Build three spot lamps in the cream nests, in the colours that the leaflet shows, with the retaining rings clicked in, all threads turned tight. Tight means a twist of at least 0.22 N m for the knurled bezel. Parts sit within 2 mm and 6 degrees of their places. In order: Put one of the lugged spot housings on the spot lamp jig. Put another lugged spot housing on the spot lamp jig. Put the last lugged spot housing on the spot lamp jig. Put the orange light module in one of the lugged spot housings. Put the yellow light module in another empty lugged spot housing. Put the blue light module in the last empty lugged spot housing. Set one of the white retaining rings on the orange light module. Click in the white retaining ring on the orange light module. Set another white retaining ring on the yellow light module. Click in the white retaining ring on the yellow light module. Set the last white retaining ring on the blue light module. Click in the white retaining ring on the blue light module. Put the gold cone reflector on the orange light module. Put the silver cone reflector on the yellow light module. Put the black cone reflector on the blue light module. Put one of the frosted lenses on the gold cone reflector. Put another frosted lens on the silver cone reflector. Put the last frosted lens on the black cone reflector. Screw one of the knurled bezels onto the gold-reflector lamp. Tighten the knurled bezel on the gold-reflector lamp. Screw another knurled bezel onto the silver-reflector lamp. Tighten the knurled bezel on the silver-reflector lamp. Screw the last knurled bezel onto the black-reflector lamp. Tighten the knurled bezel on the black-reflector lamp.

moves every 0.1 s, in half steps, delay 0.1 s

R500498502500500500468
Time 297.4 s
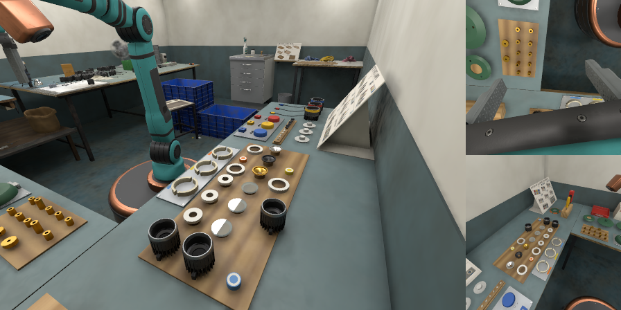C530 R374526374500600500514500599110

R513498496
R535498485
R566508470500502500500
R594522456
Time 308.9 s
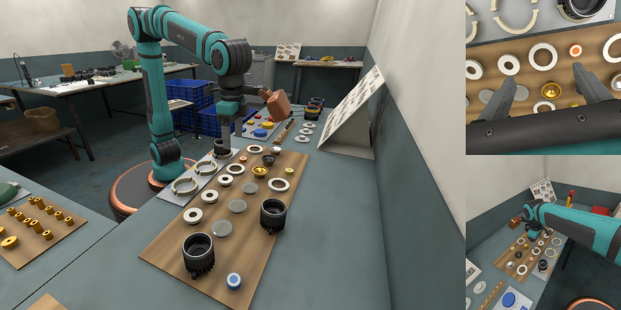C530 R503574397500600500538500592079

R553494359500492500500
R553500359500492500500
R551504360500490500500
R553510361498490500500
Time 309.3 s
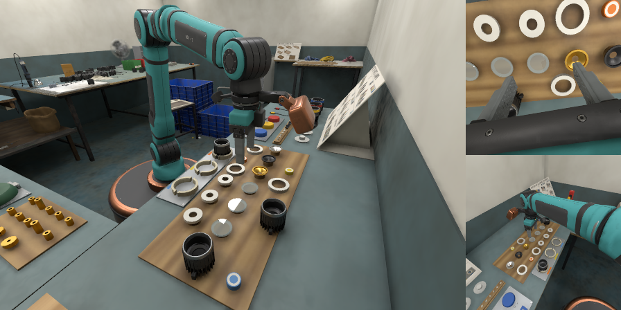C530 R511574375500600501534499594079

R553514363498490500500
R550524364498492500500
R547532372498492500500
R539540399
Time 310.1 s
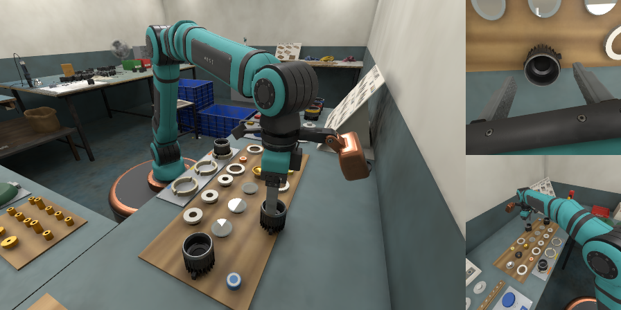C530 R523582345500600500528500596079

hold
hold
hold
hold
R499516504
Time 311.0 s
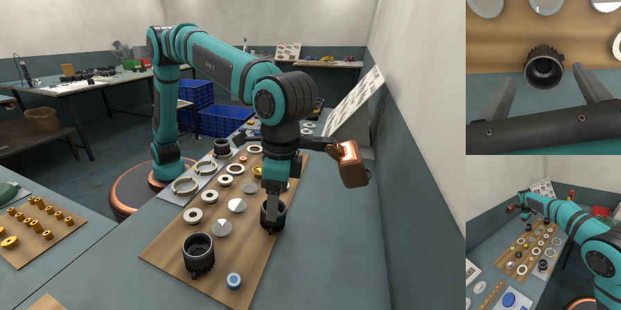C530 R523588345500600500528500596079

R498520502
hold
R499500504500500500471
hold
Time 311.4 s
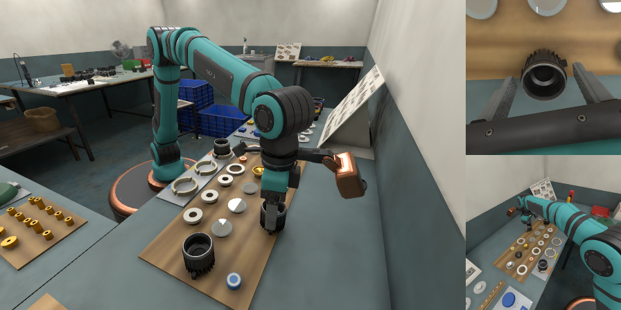C530 R523592345500600500528500596079

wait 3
R498496502500500500492
hold
hold
R492474511
R482454523500502500500
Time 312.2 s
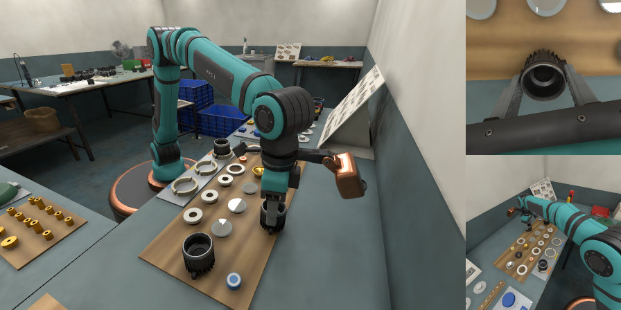C530 R523592345500600500528500596057

R459438552500506500500
R438438581500510500500
R420448605500512500500
R412458618500512500500
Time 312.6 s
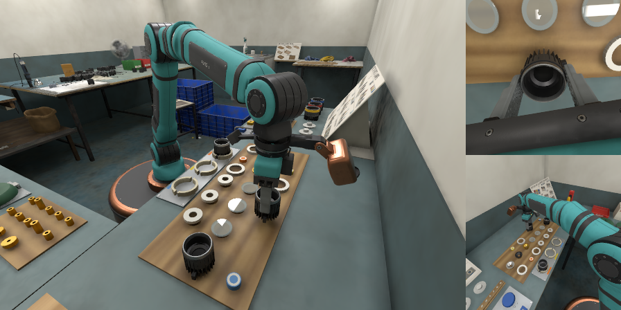C530 R517584353500600500531500595057

R407468623500512500500
R407476625500512500500
R405484624500512500500
R405490624500510500500
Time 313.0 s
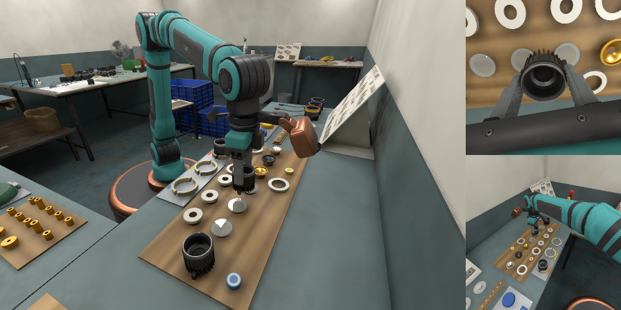C530 R504580371500600500537500593057

R405496626500512500500
R407504625500512500500
R407514623502512500500
R413524616502510500500
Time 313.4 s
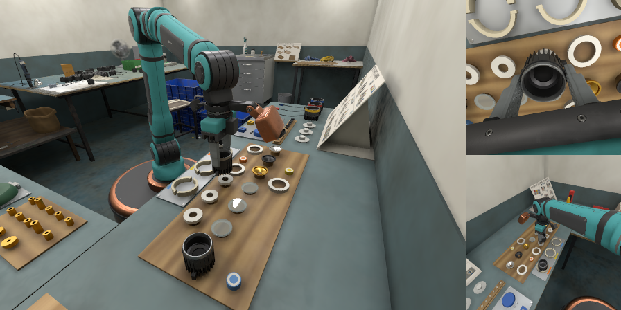C530 R490580389500600499543500590057

R430534592
R451538565
R472530538
hold
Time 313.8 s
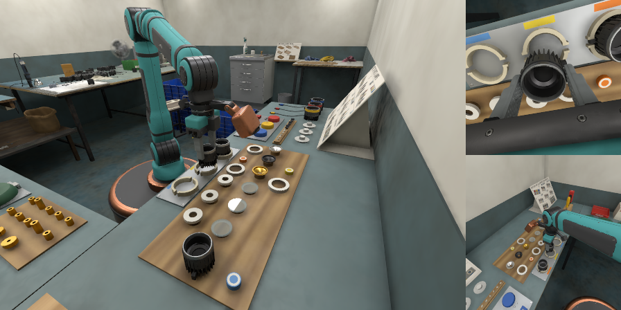C530 R479585403500600500546500589057

hold
hold
hold
hold
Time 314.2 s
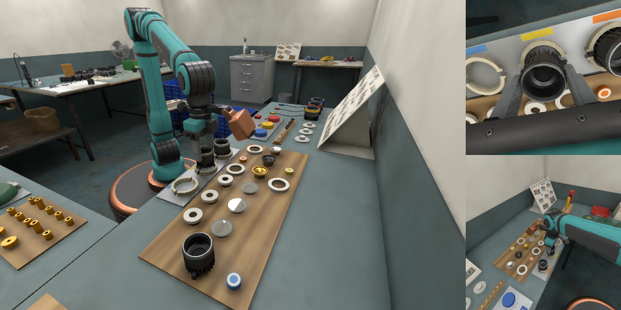C530 R478587404500600500546500589057

R498498502500502500500
R498502502
R498504502
R500506502
R500506502
R497504504
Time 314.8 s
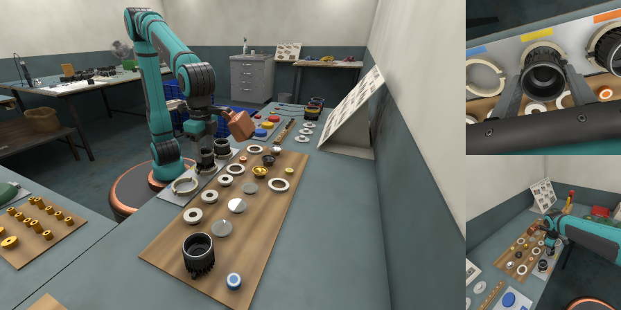C530 R478588404500600500547500588057

hold
R498500502
R500500502
R500504502
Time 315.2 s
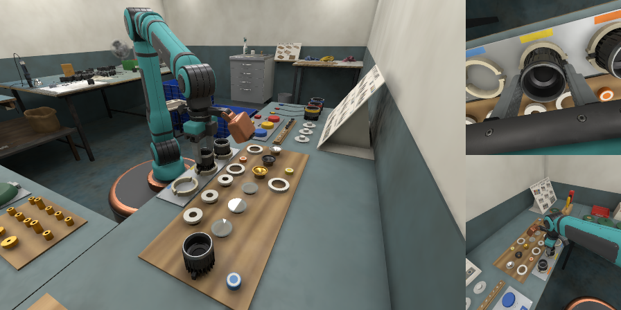C530 R478589404500600500547500588057

R500508502
R498510502
R498512502
R498512502
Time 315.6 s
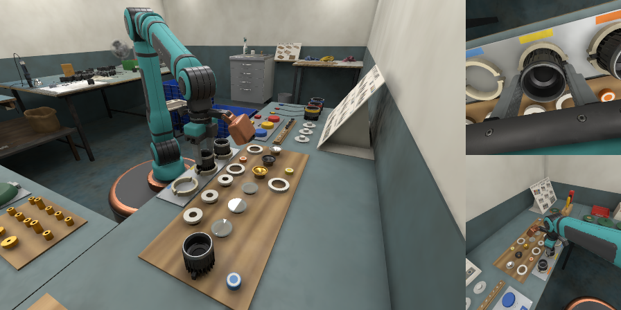C530 R478590404500600501547499588057

R498510502
hold
hold
hold
R500502502500500500516
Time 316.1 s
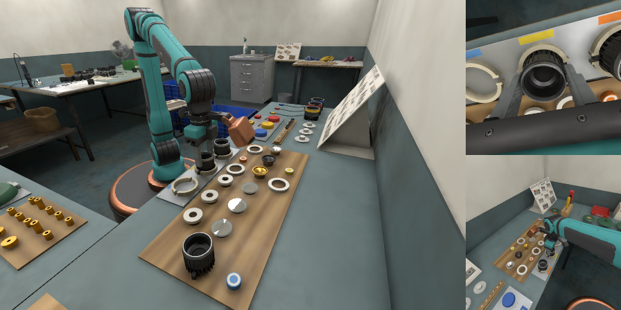C530 R478592404500600500547500588057

hold
hold
hold
R497480504
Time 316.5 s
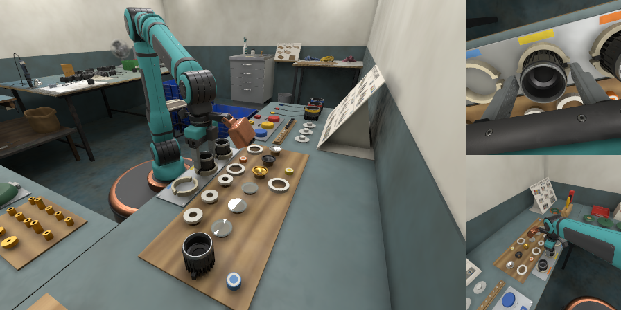C530 R478592404500600500547500588073

R497454504
R499426484500498500500
R502410450500494500500
R504414410500490500500
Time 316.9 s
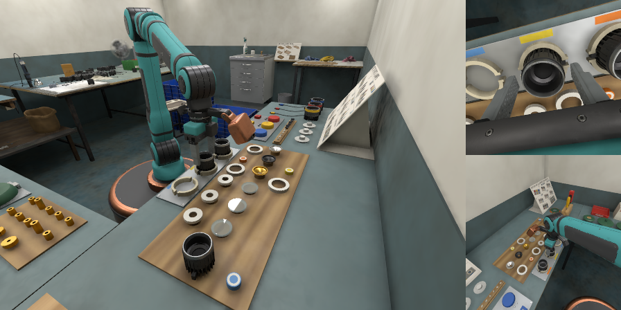C530 R478586403500600500546500589073

R508430378500488500500
R508450360500486500506
R508466349500484500500
R509478345498484500500
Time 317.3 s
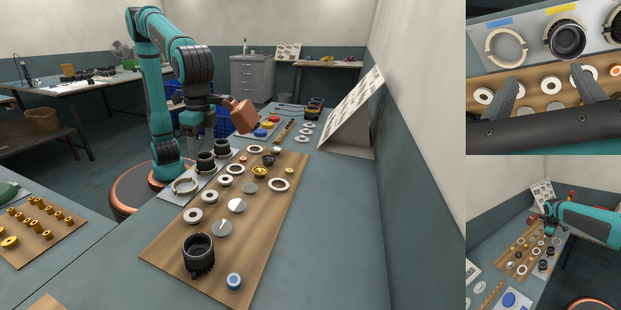C530 R480575386500600501541499591079

R507486341498484500500
R509492341498486500500
R507498341500486500500
R509504341498486500500
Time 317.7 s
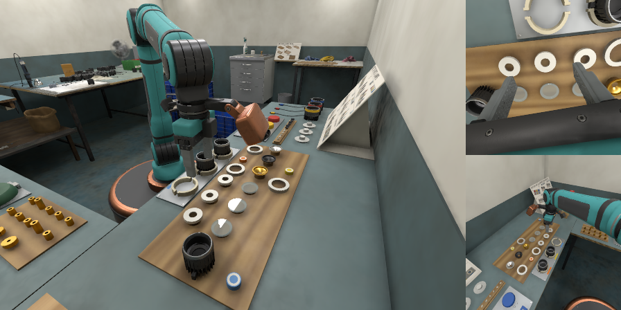C530 R481573362500600500533499594079

R507510343498484502500
R507518345498484502500
R508526349498486500500
R507536367500488500500
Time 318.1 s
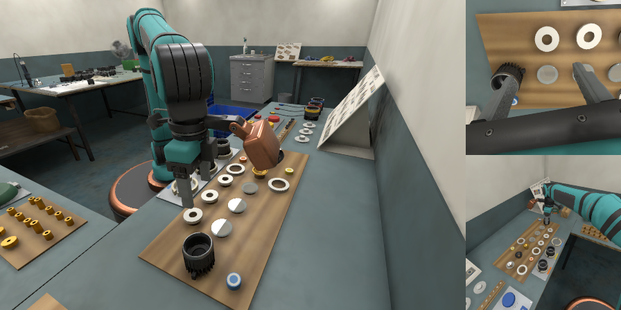C530 R483575338500600500525500597079

R504542399
R502538438
R501524470
R500510488
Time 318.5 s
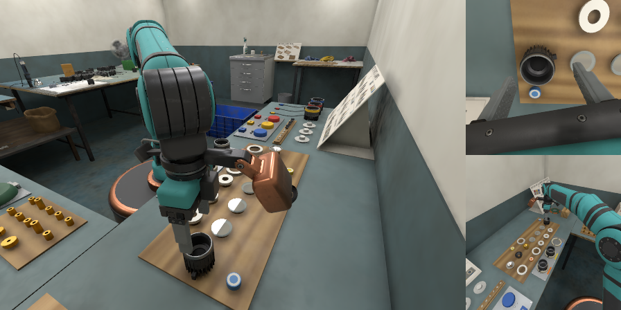C530 R484581322500600501521499598079

R498502498498500500500
hold
R498498502
hold
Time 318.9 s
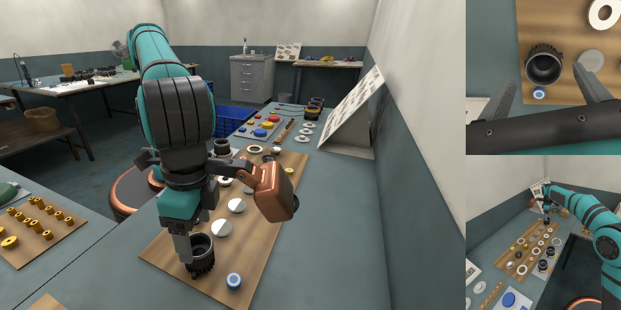C530 R484583321500600500521500598079

hold
R500516502
R500536502
R500550502
R500552502
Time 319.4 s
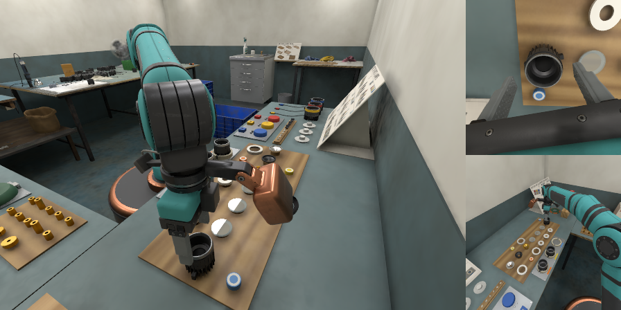C530 R484586321500600500521500598079

R498536502
hold
R498506502
R500500502500500500471
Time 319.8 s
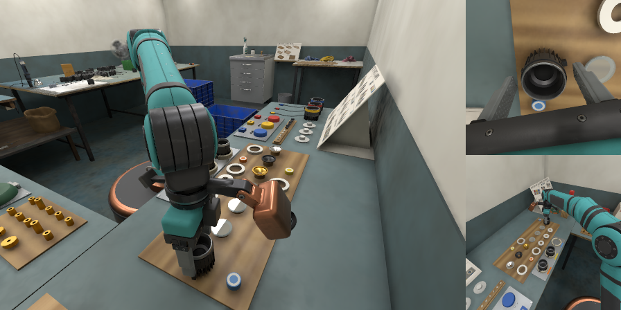C530 R484592321500600500521500598079

hold
hold
hold
hold
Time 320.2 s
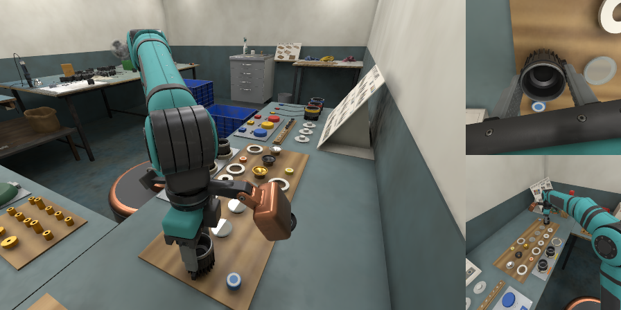C530 R484592321500600500521500598057

R498496502500500500492
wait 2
R494474513500502500500
R492452527500506500500
R480436562500510500500
R470434597498514498500
R462446624500516498500
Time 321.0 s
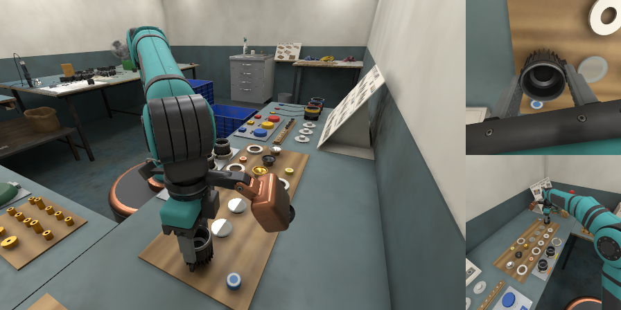C530 R483586325500600500524500597057

R457456639500516498500
R454470645500518500500
R454480647500518500500
R452490648500518500500
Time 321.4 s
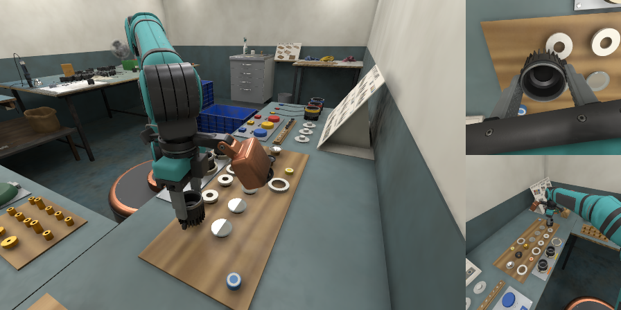C530 R476580346500600500533500595057

R454498649500518500500
R454512647502518500500
R458524637502516500500
R466534610502512500500
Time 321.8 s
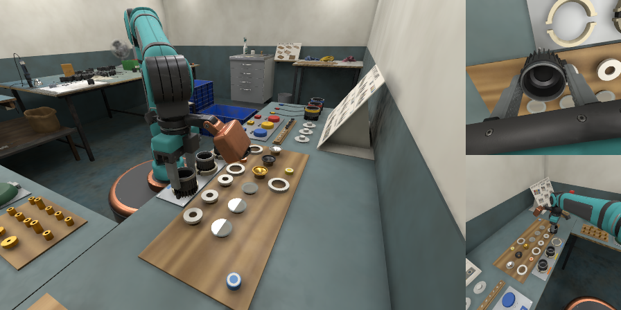C530 R470580367500600500542500591057

R475538577
R485530542500504500500
hold
hold
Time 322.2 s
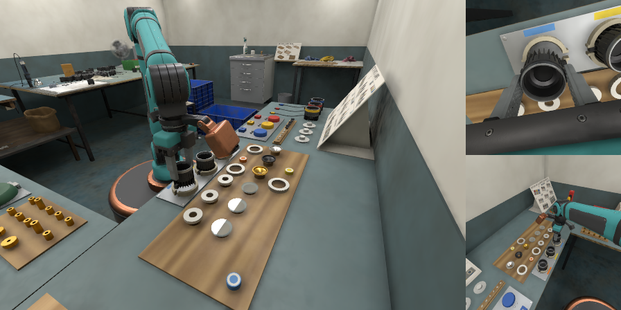C530 R466586379500600500545500589057

hold
hold
hold
R499500504
R499502504
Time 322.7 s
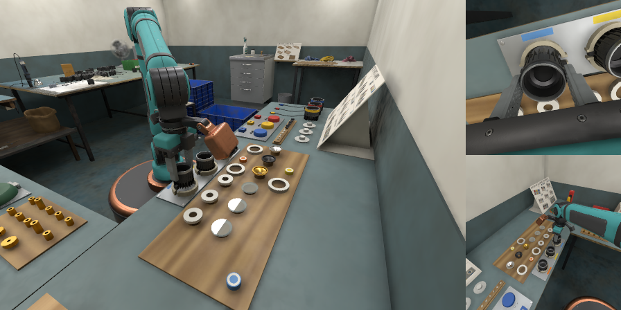C530 R466587379500600500546500589057

R500506502
R500506502
hold
R497502504
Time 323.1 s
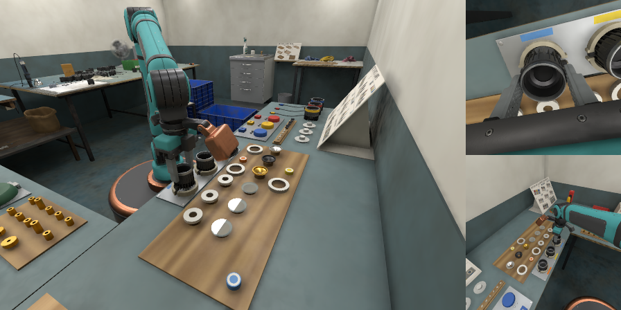C530 R466588380500600500546500589057

R497500504
R498500502
R500504502
R500508502
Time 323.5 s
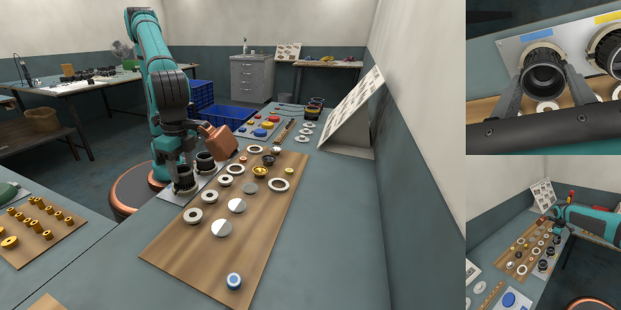C530 R466589380500600500546500589057

R498510502
R498512502
R498512502
R498512502
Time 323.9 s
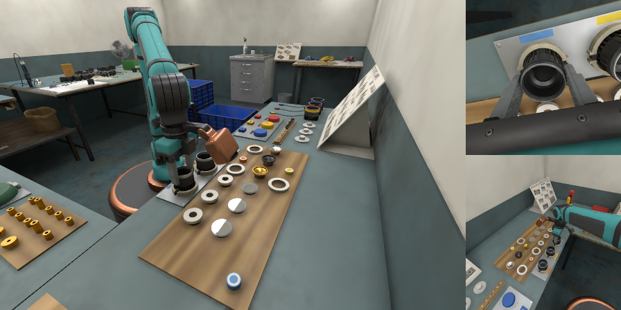C530 R466591380500600500546500589057

hold
hold
hold
R500502502500500500516
hold
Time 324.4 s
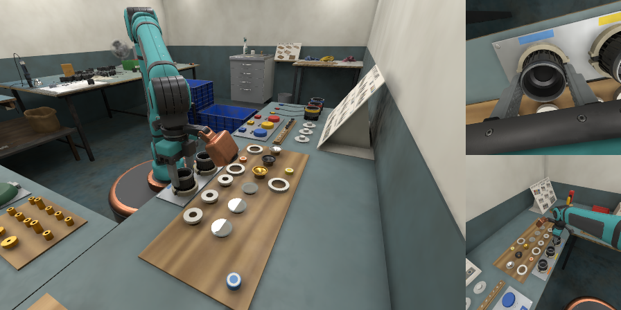C530 R466592380500600500545500589057

hold
hold
R498480502
R498454502
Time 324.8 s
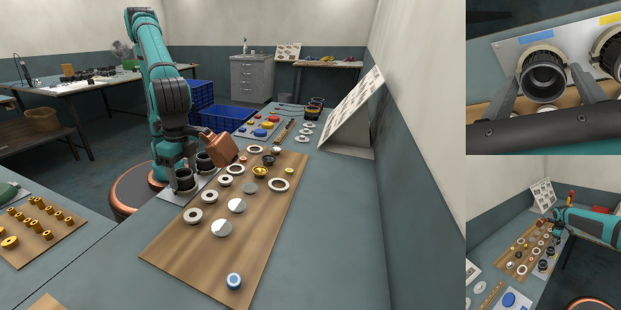C530 R466592380500600500545500589073

R514432514500506500500
R541422537500516500500
R571432564500528500500
R596454582500534500500
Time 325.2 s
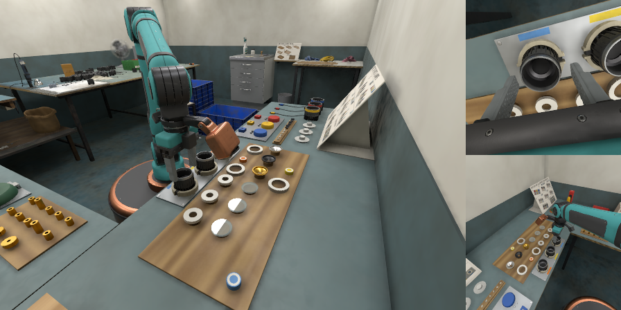C530 R469583382500600500549500587073

R610480595500538500472
R616498600500538498500
R617512602500540498500
R615522602500540498500
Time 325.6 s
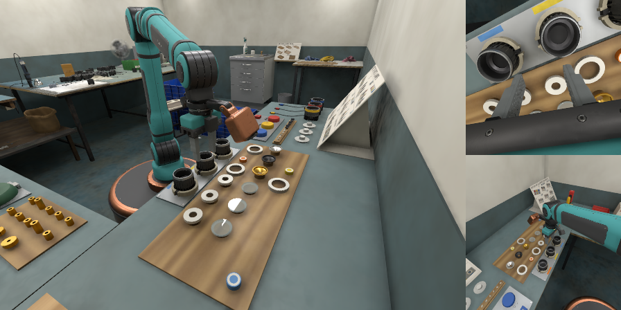C530 R485580396500600500565500576045

R614534599500540498500
R610548595500538498500
R594556582500532498500
R569560562500524500500
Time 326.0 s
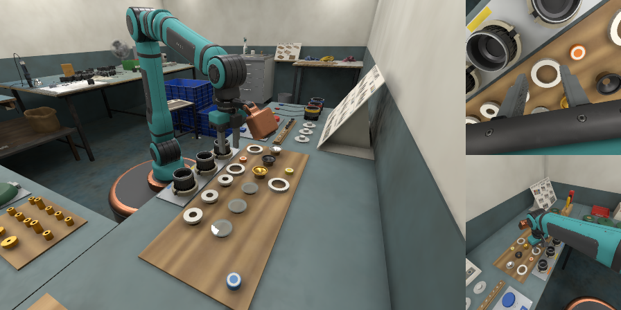C530 R502585410500600500579500561045

R542550539
hold
R507514509500502498500
hold
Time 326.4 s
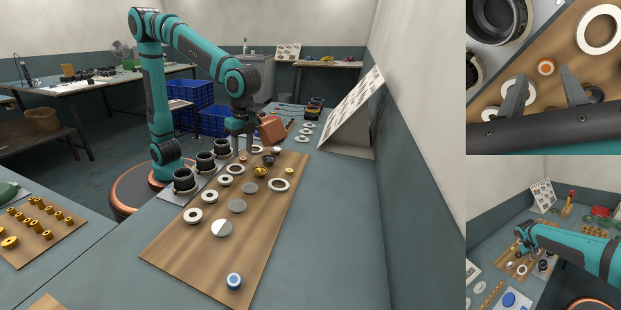C530 R509593416499600500584501554045

hold
R500498502
hold
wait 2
R498508502
